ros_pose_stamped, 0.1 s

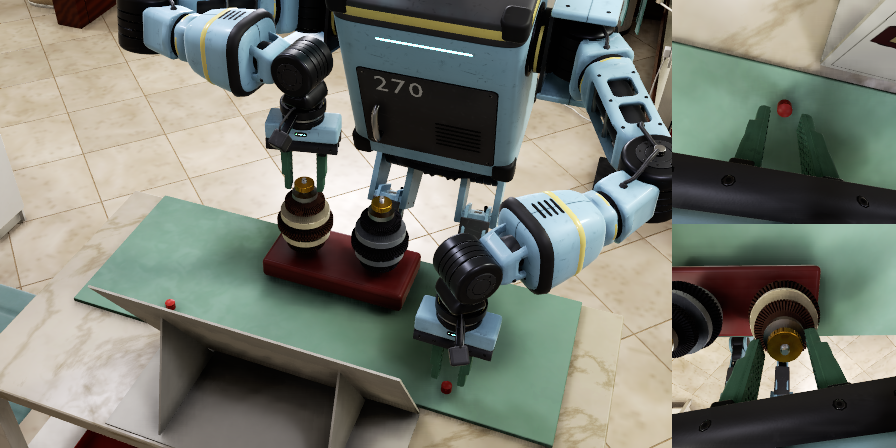R 406 -114 1049, 0 -1 -100, 22 -98 1, 41. L 585 187 908, 1 -2 -100, 0 -100 2, 28. Camera 1331 299 1819, -71 -28 -65, -36 93 0
right_pose: {position: {x: 0.4055, y: -0.1138, z: 1.0493}, orientation: {x: 0.994, y: 0.110, z: -0.001, w: 0.005}}
right_gripper: {position: 0.0409}
left_pose: {position: {x: 0.5845, y: 0.1873, z: 0.9080}, orientation: {x: 1.000, y: 0.000, z: 0.006, w: 0.008}}
left_gripper: {position: 0.0281}

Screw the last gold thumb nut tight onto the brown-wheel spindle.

right_pose: {position: {x: 0.4056, y: -0.1143, z: 1.0491}, orientation: {x: 0.994, y: 0.112, z: 0.000, w: 0.005}}
left_pose: {position: {x: 0.5845, y: 0.1872, z: 0.9079}, orientation: {x: 1.000, y: 0.000, z: 0.006, w: 0.008}}
